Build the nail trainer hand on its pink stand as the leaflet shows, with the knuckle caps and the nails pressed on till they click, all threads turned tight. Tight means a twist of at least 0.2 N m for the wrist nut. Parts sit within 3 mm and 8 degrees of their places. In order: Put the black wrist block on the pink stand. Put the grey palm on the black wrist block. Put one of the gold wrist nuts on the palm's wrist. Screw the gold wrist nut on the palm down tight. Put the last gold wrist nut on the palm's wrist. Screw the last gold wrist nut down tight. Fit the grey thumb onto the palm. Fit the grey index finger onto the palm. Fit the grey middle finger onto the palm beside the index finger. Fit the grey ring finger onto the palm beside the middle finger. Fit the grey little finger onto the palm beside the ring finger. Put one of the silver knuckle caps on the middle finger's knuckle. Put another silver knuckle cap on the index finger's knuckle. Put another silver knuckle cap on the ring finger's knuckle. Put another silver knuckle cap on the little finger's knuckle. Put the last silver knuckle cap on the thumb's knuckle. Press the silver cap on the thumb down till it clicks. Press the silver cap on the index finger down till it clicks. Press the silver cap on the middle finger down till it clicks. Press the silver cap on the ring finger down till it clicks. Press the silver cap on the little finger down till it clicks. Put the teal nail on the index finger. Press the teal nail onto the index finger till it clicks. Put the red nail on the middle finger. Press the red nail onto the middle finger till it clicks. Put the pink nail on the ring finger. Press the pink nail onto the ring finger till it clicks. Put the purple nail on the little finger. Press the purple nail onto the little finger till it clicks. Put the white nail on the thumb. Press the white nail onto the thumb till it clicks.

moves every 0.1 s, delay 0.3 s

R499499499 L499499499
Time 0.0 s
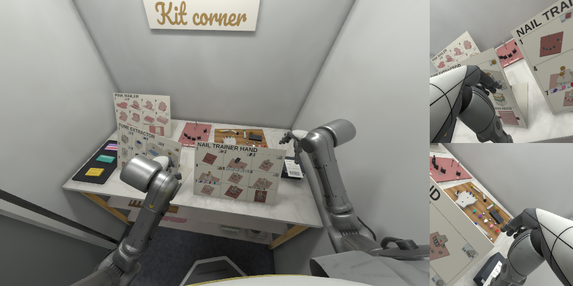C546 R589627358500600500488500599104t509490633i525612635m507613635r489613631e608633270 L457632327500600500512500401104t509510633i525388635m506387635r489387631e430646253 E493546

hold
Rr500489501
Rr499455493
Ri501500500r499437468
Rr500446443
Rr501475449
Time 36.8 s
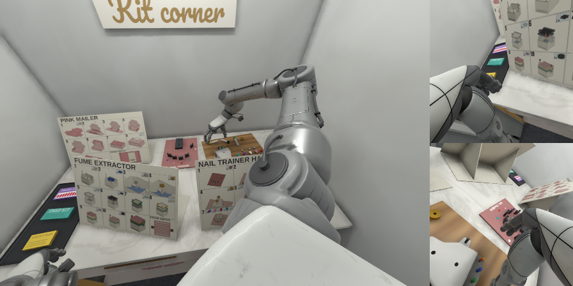C542 R508640414499600501407499463104t509490633i526612635m507613636r489543572e571543367 L400633264500600500579500439104t509510633i525388635m506387635r489387631e434647193 E447541

R502506498e495504503
hold
hold
hold
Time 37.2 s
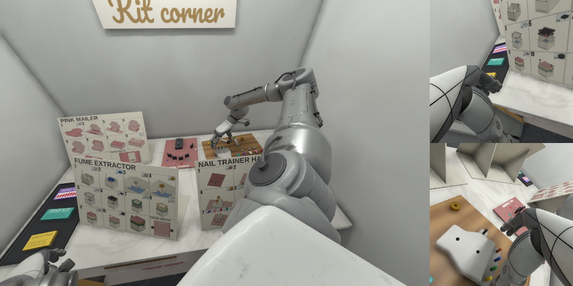C542 R515647412499600500409499459104t509490633i526612635m507613636r489543572e572545366 L400633264500600500579500439104t509510633i525388635m506387635r489387631e434647192 E447541

hold
R500499499
R500499499
R501499499
R501499499
hold
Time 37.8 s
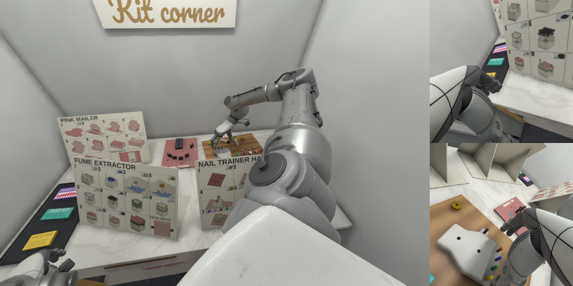C542 R515647413500600500409500459104t509490633i526612635m507613636r489543572e572545366 L400633264500600500579500439104t509510633i525388635m506387635r489387631e434647192 E447541

hold
R500503495
R501507492
R501512491500500499500
R501515492
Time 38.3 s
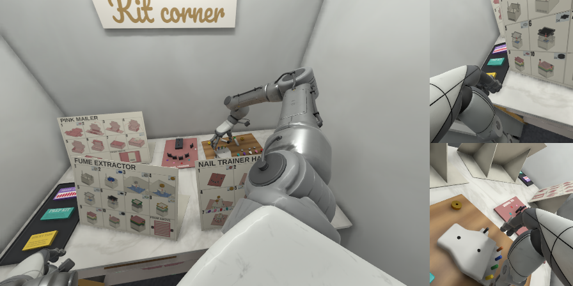C542 R516648413500600500409500459104t509490633i526612635m507613636r489543572e572545367 L400633264500600500579500439104t509510633i525388635m506387635r489387631e434647192 E447541

R500517494
R500516497
R500512498
R500508499
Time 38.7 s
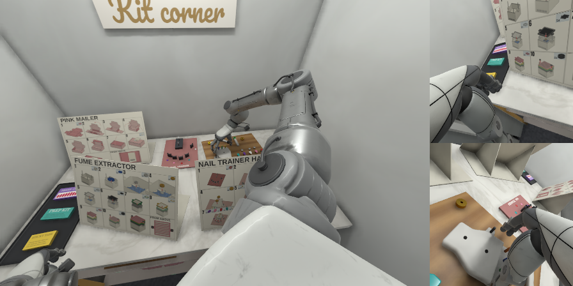C542 R516654410501600500409500459104t509490633i526612635m507613636r489543572e572547367 L400633264500600500579500439104t509510633i525388635m506387635r489387631e434647193 E447541

R500504498
hold
R501498499500500500500
hold
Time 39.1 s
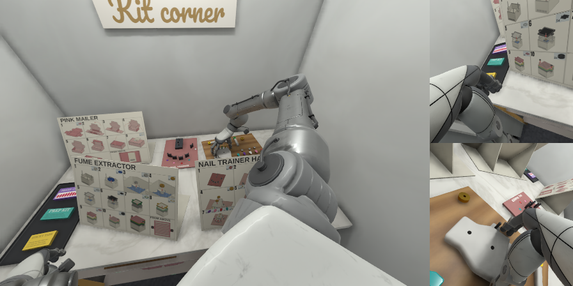C542 R516659410500600500409500459104t509490633i526612635m507613636r489543572e571551368 L400633264500600500579500439104t509510633i525388635m506387635r489387631e434647192 E447541

hold
R500499498t501504501i500496501m500498500
Rt501507501i500492501m500495500
hold
Rt501504500i500495500m500495500
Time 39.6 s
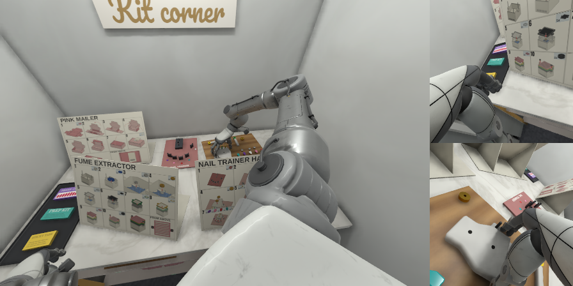C542 R516659410500600500409500459104t509490633i526612635m507613636r489543572e570551368 L400633264500600500579500439104t509510633i525388635m506387635r489387631e434647192 E447541

Rt501503500i500495500m500495500
Rt501504500i500495500m500495500
Rt501504500i500495500m500495500
Rt501504500i500495500m500495500
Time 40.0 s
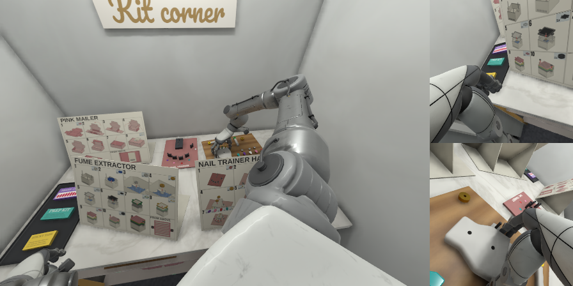C542 R516659409500600500409500459092t510497634i525605635m507607635r489543572e571551368 L400633264500600500579500439104t509510633i525388635m506387635r489387631e434647193 E447541

Rt500499500i500499500m500495500
Rt500502500i500499500m500499500
Rt501518501i500492501m500494500r500500498
Rt502535499i499484501m500487499r500500497
R500497499t503545495i499478500m500480497r500500497
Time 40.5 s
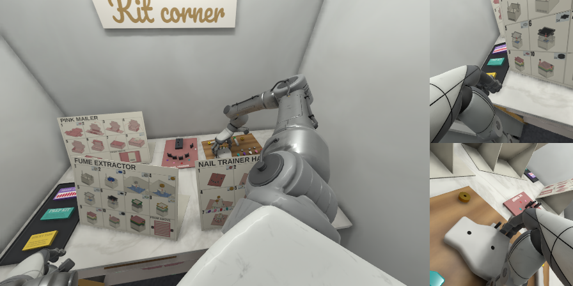C542 R516659409500600500409500459086t510499634i525601635m507601635r489543572e571551368 L400633264500600500579500439104t509510633i525388635m506387635r489387631e434647193 E447541

R500491499t503543495i499478500r500500497
R499483499t503542494i499477499m499479497r500500497
R499476498500504500500t503542495i498477500r500500497
R499473498500508500500t503542495r500500497
R498475498500513500500t503542495r500501497
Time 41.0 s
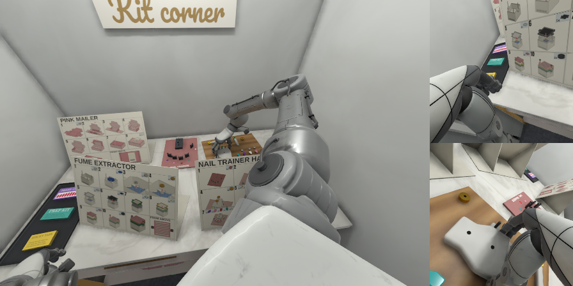C542 R516658409500600500409500459082t511503634i526600635m508601635r489543568e571550367 L400633264500600500579500439104t509510633i525388635m506387635r489387631e434647192 E447541

R496480499500517500500t503542495r500501497
R494483499500519500500t503542495r500501497
R493484500500519501500t503542495
R491485499500519501500t503542495r500501498
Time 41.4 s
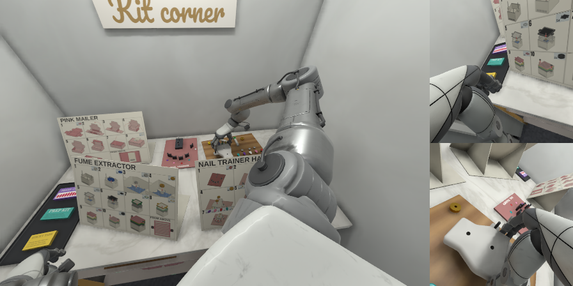C542 R515649409501600500405501469081t511502634i525600635m507600635r489544564e575543365 L400633264500600500579500439104t509510633i525388635m506387635r489387631e434647192 E447541

R491486499500519500500t503542495
R490487499500519500500t502542495r500502499
R488488500500519500500t502542495
R488490500501518500500t502542495
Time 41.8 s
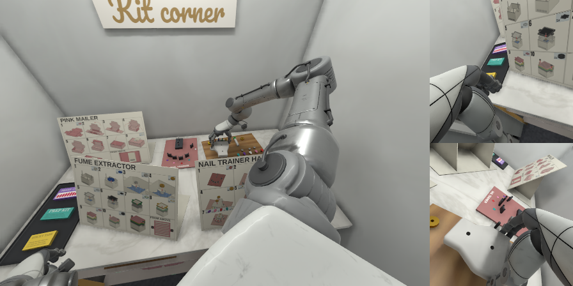C542 R512643410500600500400500496081t511502634i525600636m507600635r489545561e579536362 L400633264500600500579500439104t509510633i525388635m506387635r489387631e434647192 E447541

R487492500501518500500t502542495
R487493499501517500500t502542495
R487493498501515501500t502542495
R488494498501515501500t502542495
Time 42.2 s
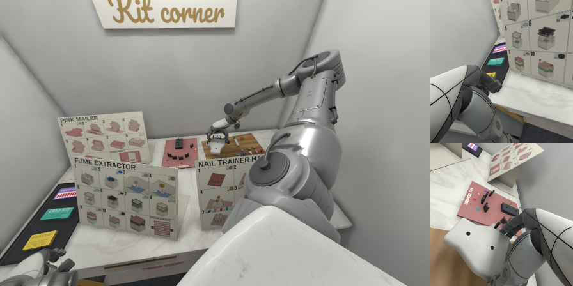C542 R508638411501600499403501524081t511502634i525600636m507600635r489547560e581532360 L400633264500600500579500439104t509510633i525388635m506387635r489387631e434647193 E447541

R487496498500517501500t502542495
R485496499500518501500t502542495
R485496500501519501500t502542495
R484496500501519500500t502542495
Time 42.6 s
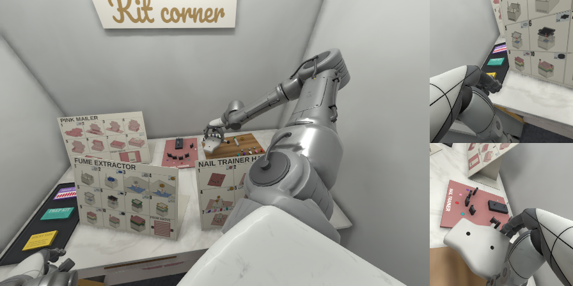C542 R502636411501600500411501546081t511502634i525600636m507600635r489547560e582533359 L400633264500600500579500439104t509510633i525388635m506387635r489387631e434647193 E447541

R484496500500519500500t502542494
R484497500500519501500t502542494
R485497500500520501500t502542494m499480498
R485498500500519500500t502542495
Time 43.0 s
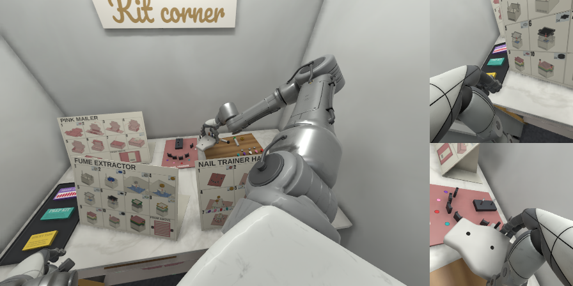C542 R496635411501600500427501568081t511502634i525600636m507600635r489547560e581537360 L400633264500600500579500439104t509510633i525388635m506387635r489387631e434647193 E447541

R484498500501519500500t502542495
R486498499501517500500t502542495
R492498499500510500500t502542495i499478500
R498498498t502543495
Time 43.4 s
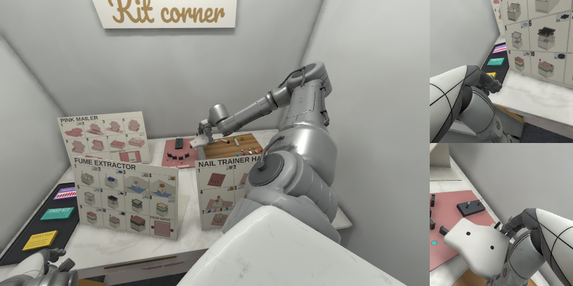C542 R489635412500600499449501586081t511502634i525600636m507600635r489547560e577542364 L400633264500600500579500439104t509510633i525388635m506387635r489387631e434647193 E447541

Rt502543495
Rt502542495
Rt502542495
Rt501542494
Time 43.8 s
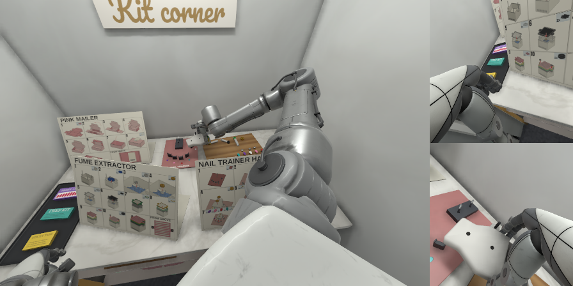C542 R486635412500600499463501593081t511502634i525600636m507600635r489547560e573545366 L400633264500600500579500439104t509510633i525388635m506387635r489387631e435647192 E447541

R495498499500505500500t501542494
R489498500500513500500t501542494e483510508
R485498500500518500500t501542495e478513510
R483498500501519500500t501542495e475515511 Le500499501
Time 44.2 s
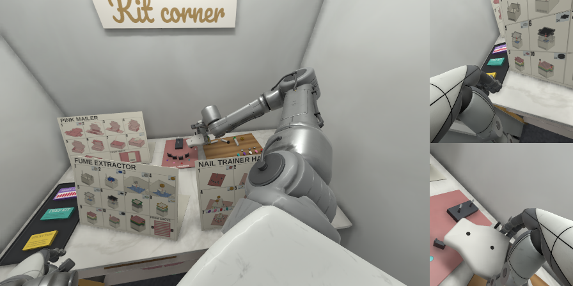C542 R486635412500600499464501593081t511502634i525600636m507600635r489547560e573545366 L400633264500600500579500439104t509510633i525388635m506387635r489387631e434647193 E447541

R484498500501519500500t501542495
R484497499500519500500t501542494
R484498499500519499500t501542494
R484498500500520499500t501542494
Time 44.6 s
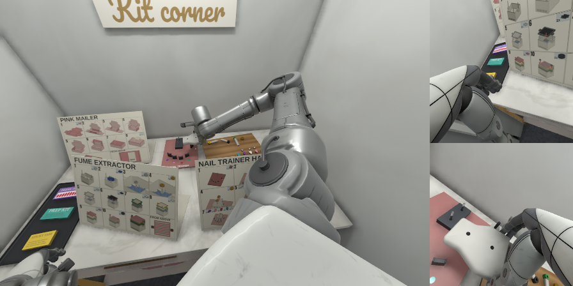C542 R480635413500600500488500599081t511502634i525600636m507600635r489547560e566550369 L400633264500600500579500439104t509510633i525388635m506387635r489387631e434647193 E447541

R483498500501520500500t501542494
R484498499501519500500t501542494
R484498499500519500500t501542495
R484498500500519500500t501542495e465511504
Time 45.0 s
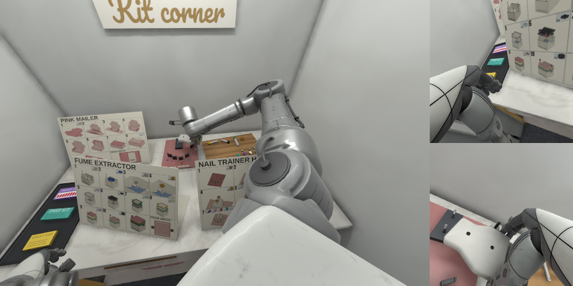C542 R473635413500600499517501599081t511502634i525600636m507600635r489547560e555556373 L400633264500600500579500439104t509510633i525388635m506387635r489387631e435647192 E447541

R484498500501519500500t501542495e464510503
R484498500501519499500t501542494
R485499500500519499500t501542494
R484499500500519500500t501542494
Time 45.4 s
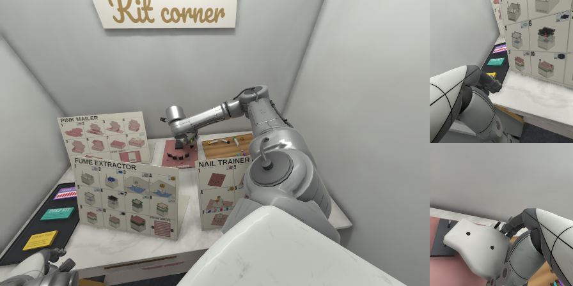C542 R466635414500600499543501590081t511502634i525600636m507600635r489547560e543561375 L400633264500600500579500439104t509510633i525388635m506387635r489387631e435647192 E447541

R484499499501519500500t501542494
R484499499501519500500t501542494
R485500500501519500500t501542494
R485501500500518500500t501542494i500478499
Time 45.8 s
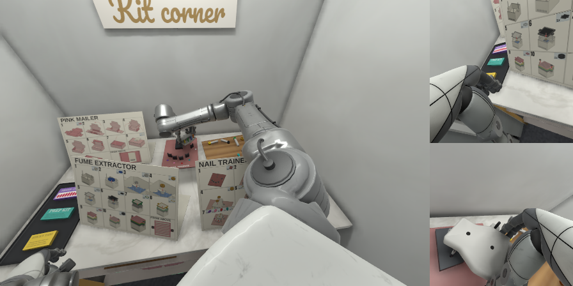C542 R460636414500600499567501574081t511502634i525600636m507600635r489547560e529566375 L400633264500600500579500439104t509510633i525388635m506387635r489387631e435647192 E447541

R485501500501518500500t500542494
R485501499501519500500t500542494e462507491
R486503499501519500500t500542495e463507489
R486504499501519500500t500542495e461507487
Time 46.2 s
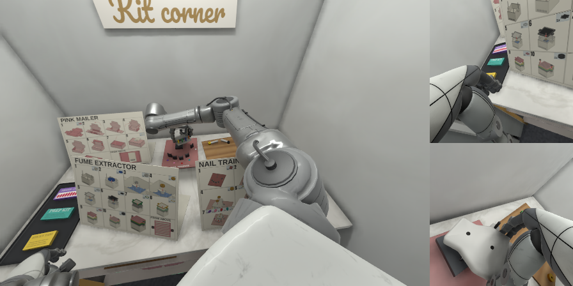C542 R453637415500600499585501553081t511502634i526600635m507600635r489547560e516570373 L401633264500600500579500439104t509510633i525388635m506387635r489387631e435647192 E447541

R489507499500518500500t501542495e462506486
R492508500501517500500t501542495e464508485
R496506499501512500500t501543495e474507488
Rt501543495
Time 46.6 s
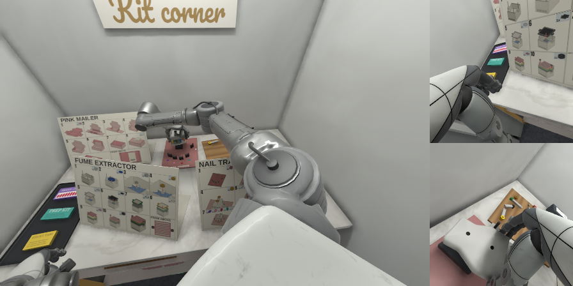C542 R447639416500600499596500527081t511502634i526600635m507600635r489547560e502573369 L401633264500600500579500439104t509510633i525388635m506387635r489387631e435647193 E447541

R501498498501501500500t501543495
Rt501543495
Rt501543495
R500501501503501500500t501543495
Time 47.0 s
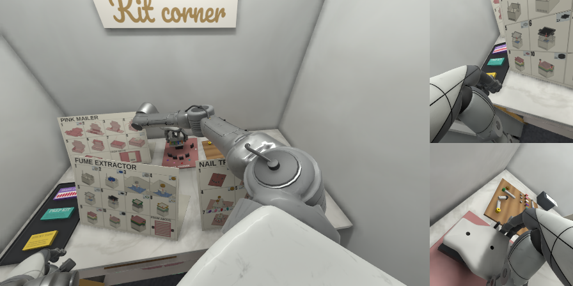C542 R446642416500600499599500513081t511502634i526599635m507600635r489547560e493575364 L401633264500600500579500439104t509510633i525388635m506387635r489387631e435647193 E447541

R501506505506503501500t501543495
R501508505506502501500t501543495
R502506502503501501500t501542495
R501504498t501542495
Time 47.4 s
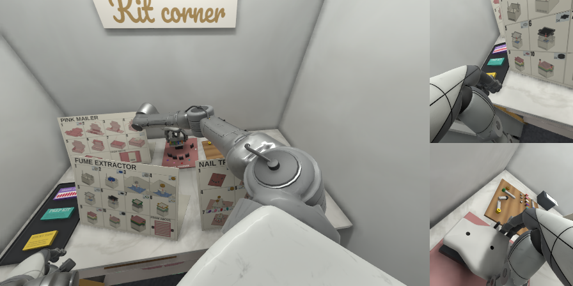C542 R446643417500600502599500512081t511502634i526599635m507600635r489547560e492575364 L401633264500600500579500439104t509510633i525388635m506387635r489387631e435647193 E447541

R501503498t501542495
R500503498t501543495
R500503498t501543495
Rt501543495
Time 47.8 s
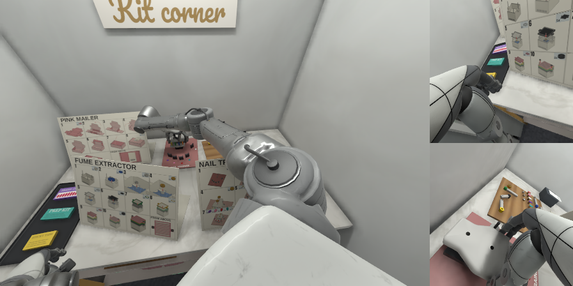C542 R446646418499600505599500510081t511502634i526599635m507600635r489547560e492577364 L401633264500600500579500439104t509510633i525388635m506387635r489387631e435647193 E447541

R501499498t501542495
Rt501542495
Rt501543495
Rt501543495
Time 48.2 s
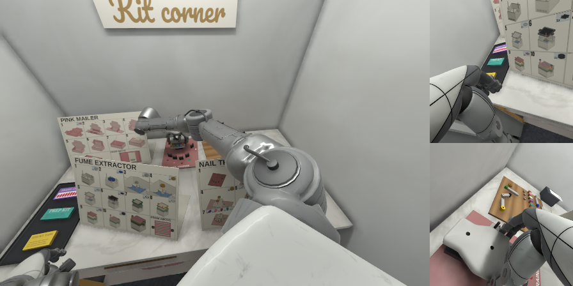C542 R446648418499600505599500510081t511502634i526599635m507600635r489547560e491579363 L401633264500600500579500439104t509510633i525388635m506387635r489387631e435647193 E447541

Rt501543495
Rt501542495
R501497497t501542495
Rt501542495i498479500
Rt501543495
Rt501543495
Rt501542495i499479500
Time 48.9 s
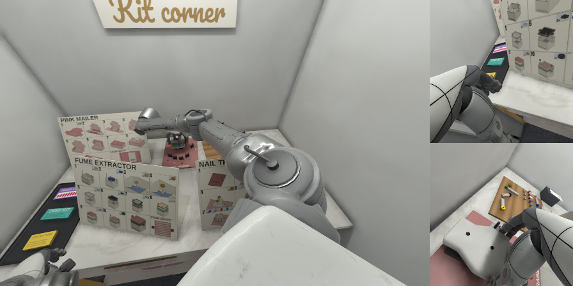C542 R446648418499600505599500510081t511502634i526599635m507600635r489547560e492579363 L401633264500600500579500439104t509510633i525388635m506387635r489387631e435647193 E447541

R501499498t501542495
R501503498t501542495
R501508498t501542495
R501510498t501542495
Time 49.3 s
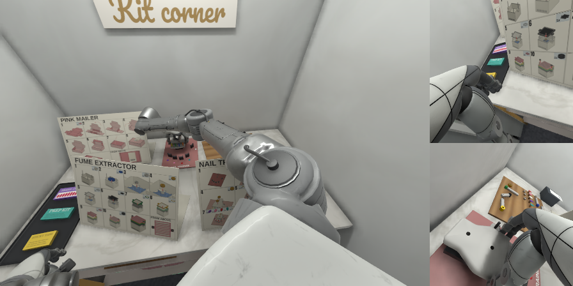C542 R446648418499600505599500510081t511502634i525600635m507600635r489547560e492579363 L401633264500600500579500439104t509510633i525388635m506387635r489387631e435647193 E447541

R501510498t501542495
R501509498t501542495
R501507498t501542495
R501502498t501542494
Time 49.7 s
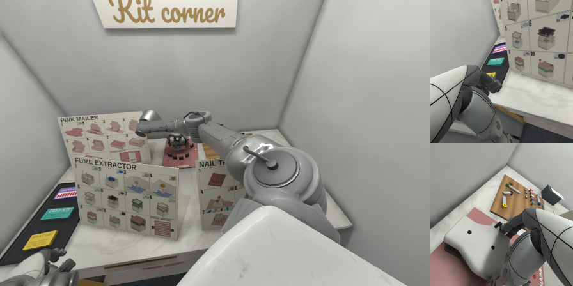C542 R446651418499600505599500510081t511502634i526600635m507600635r489547560e491580362 L401633264500600500579500439104t509510633i525388635m506387635r489387631e435647193 E447541

Rt501542494
Rt501542495
Rt501542495
Rt500528499i499486501m500486500
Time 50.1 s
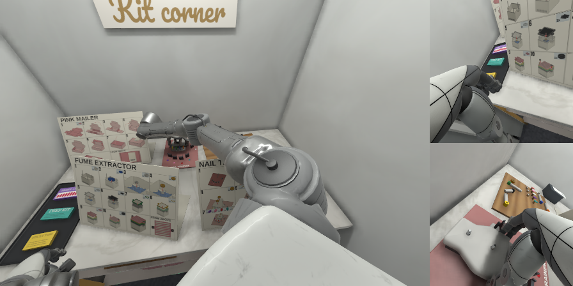C542 R446655418499600505599500510081t511502634i526600635m507600635r489547560e489582360 L401633264500600500579500439104t509510633i525388635m506387635r489387631e435647193 E447541

Rt500507500i500497500m500497500
Rt500499500i500501500m500501500
hold
Ri500501500m500501500
Rt500501500i500501500
Rt500497500i500504500m500504500
Rt499493500i500507500m500507500r500498504
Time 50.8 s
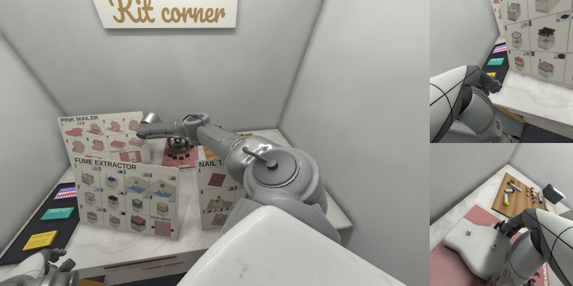C542 R446654418499600505599500510086t510500634i526602635m507603635r489547560e489582361 L401633264500600500579500439104t509510633i525388635m506387635r489387631e435647193 E447541

Rt498490499m500510500r500499506
Ri500506500m500507500r500499506
Rt500498500m499502500r500499506
Rr500499505
Rr500499504
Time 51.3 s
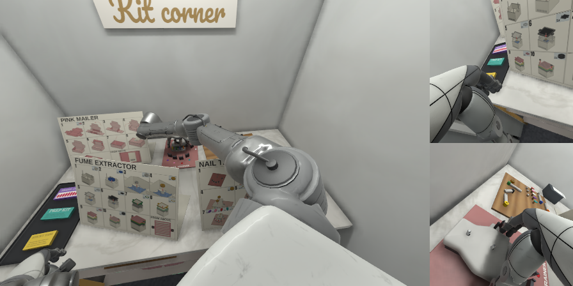C542 R446654418499600506599500510103t509491633i526609635m507611636r489545565e489582361 L401633264500600500579500439104t509510633i525388635m506387635r489387631e435647193 E447541

Rr500499502
hold
hold
R501490498497500499500
R501479498495500499500
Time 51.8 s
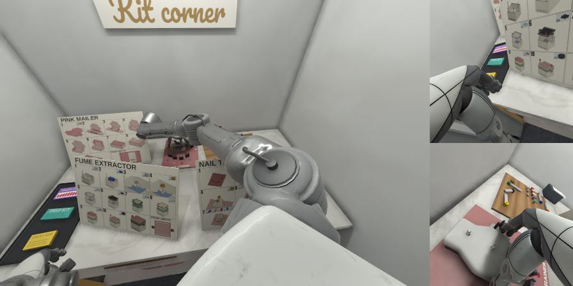C542 R446654418499600505599500510104t509491633i526612635m506612636r489544571e489582361 L401633264500600500579500439104t509510633i525388635m506387635r489387631e435647193 E447541

R502470497496498499500
R506467495499494500500t500503501i500497501m500499500e520482516
R510474493500489500500t501506501i500494501m500495500
R513484491499484500500t501509500i500491500m500492500
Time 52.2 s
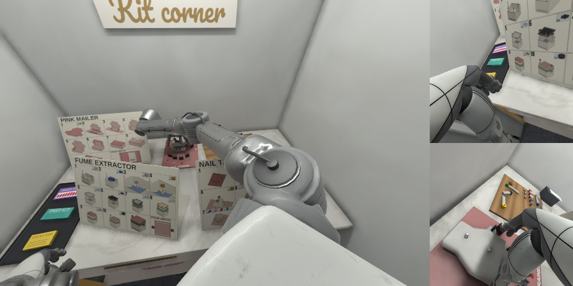C542 R446649418500600501599500511104t509491633i526612635m506612636r489543571e488580361 L401633264500600500579500439104t509510633i525388635m506387635r489387631e435647193 E447541

R513491490499481500500t502510500i500490500m500490500
R513493490499480500500t501508499i500491499m500489500
R513495490500481500500t501509500i500491500m500489500
R514495490500481500500t502509500i500490500m500489500
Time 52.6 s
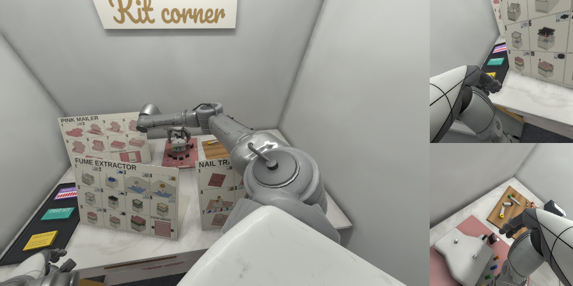C542 R450641416500600501596500529089t510499634i526603636m506605635r489543571e501575368 L401634264500600500579500439104t509510633i525388635m506387635r489387631e435647192 E447541

R514496490499481500500t502511500i500489500m500489500
R514496490499481500500t502511500i500489500m500489500
R514497489500481500500t502510500i500490500m500493500e527490505
R514497489500481500500t500503500i500495500m500495500
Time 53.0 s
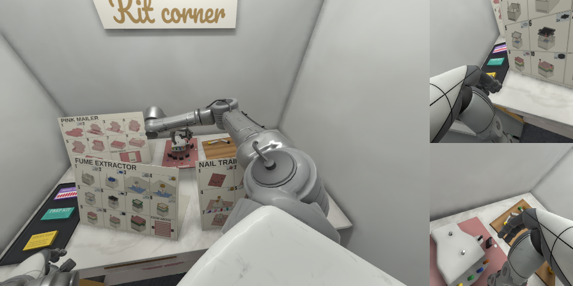C542 R455639412500600501584499555066t512510634i526591636m506592636r489543571e516572372 L401634264500600500579500439104t509510633i525388635m506387635r489387631e435647192 E447541

R515498490499481499500t500502500i500497500m501496500
R515498490499481499500t500499500m500499500
R514498490500481500500t500507499i499495499m500496499r500500499
R514498490500481501500t500501500i500499500m500499500r500500501
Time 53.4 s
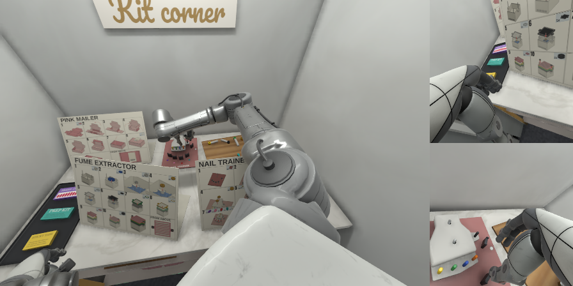C542 R461637408500600501565499576046t513519634i526581636m506582636r489543571e529568375 L401633264500600500579500439104t509510633i525388635m506387635r489387631e435647193 E447541

R514498490500481500500t500502500i500499500r500500501
R514498490500481500500i500502500r500500501
R514499489499481500500
R514499489499481500500i500501500
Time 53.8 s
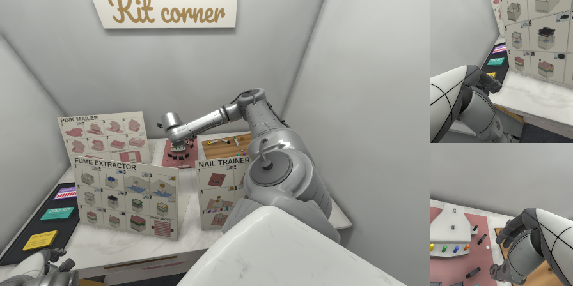C542 R467637404500600501541499591040t514522634i525578635m507579635r489543571e541564375 L400633264500600500579500439104t509510633i525388635m506387635r489387631e435647193 E447541

R514499490500481500500e527484495
R515499490500481501500
R515498490500481501500
R514499491500482500500
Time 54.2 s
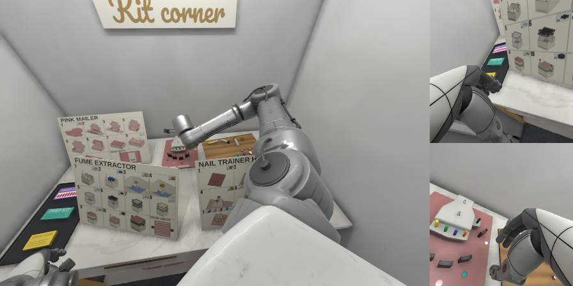C542 R472637400501600501514499599041t514522634i525579635m507580635r489543572e552560374 L400633264500600500579500439104t509510633i525388635m506387635r489387631e435647193 E447541

R509499494499489500500
R503499497499496500500
hold
hold
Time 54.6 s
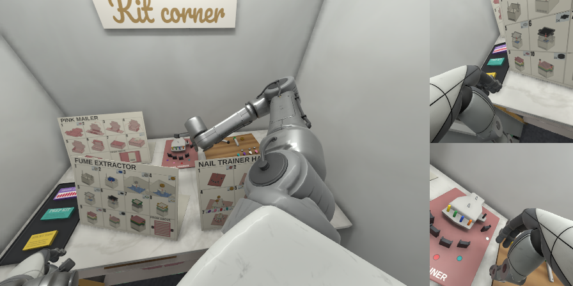C542 R478637397501600501487499599041t514522634i525580635m507580635r489543572e563553371 L400633264500600500579500439104t509510633i525388635m506387635r489387631e434647193 E447541

hold
hold
hold
R500499499
hold
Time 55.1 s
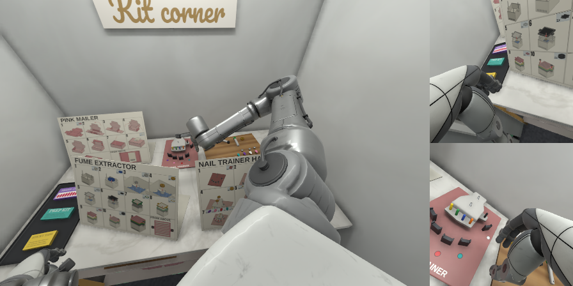C542 R478637397501600500486500599041t514522634i525580635m507580635r489543572e565552370 L400633264500600500579500439104t509510633i525388635m506387635r489387631e435647193 E447541

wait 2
R506499495500492501500
R512499491500484500500
R515498489500481500500
R515498489500480500500
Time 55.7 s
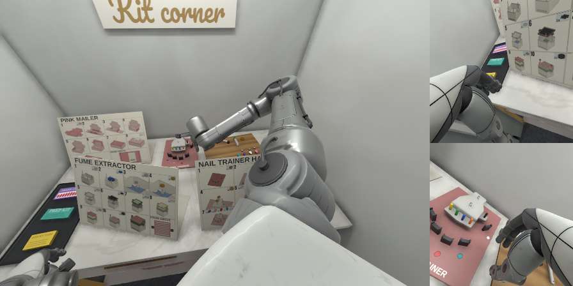C542 R478637397500600500485500599041t514522634i525580635m507580635r489543572e565552370 L400633264500600500579500439104t509510633i525388635m506387635r489387631e435647193 E447541

R514499490500480501500
R514499490500480501500
R514499490500481500500
R515499489499481500500
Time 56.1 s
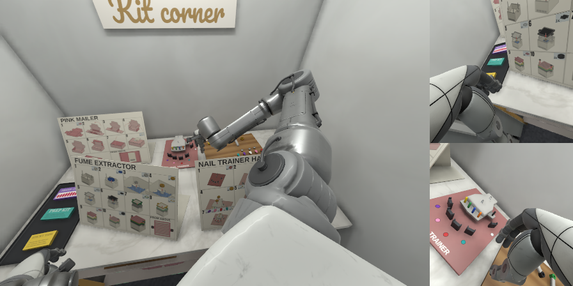C542 R484637393501600501458500591041t514522634i525580635m507580635r489543572e573547367 L400633264500600500579500439104t509510633i525388635m506387635r489387631e434647193 E447541

R515499489499480500500
R515499490500480501500
R514499490500481501500
R514500490499481500500
